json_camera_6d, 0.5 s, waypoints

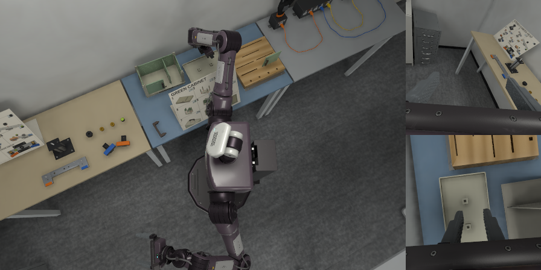R 47 -490 1597, 29 12 95, 42 88 -24, 32. L -271 487 1132, -91 0 42, -2 -100 -6, 110. Base. Camera 2406, 2 -27 -96
{"right": {"position": [0.047, -0.490, 1.597], "rotation": [0.861, -0.465, -0.208, 0.416, 0.877, -0.240], "gripper": 0.032}, "left": {"position": [-0.271, 0.487, 1.132], "rotation": [-0.416, 0.062, -0.907, -0.025, -0.998, -0.057], "gripper": 0.110}, "base": [0.000, 0.000, 0.000]}

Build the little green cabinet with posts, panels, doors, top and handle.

{"right": {"position": [0.238, -0.523, 1.609], "rotation": [0.852, -0.480, -0.207, 0.433, 0.870, -0.236], "gripper": 0.032}, "left": {"position": [-0.271, 0.487, 1.132], "rotation": [-0.417, 0.063, -0.907, -0.026, -0.998, -0.057], "gripper": 0.110}, "base": [0.000, 0.000, 0.000]}
